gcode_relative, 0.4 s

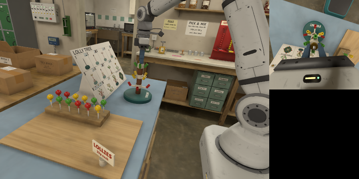R 507 -326 222, 0 0 -100, -34 94 0, 25. Base. Camera 322 466 421, 23 -88 -42, -95 -29 8

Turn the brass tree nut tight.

G91 G1 X-0.8 Y-0.5 Z-0.2 A0.3 B0.0 C-44.7 S0.4
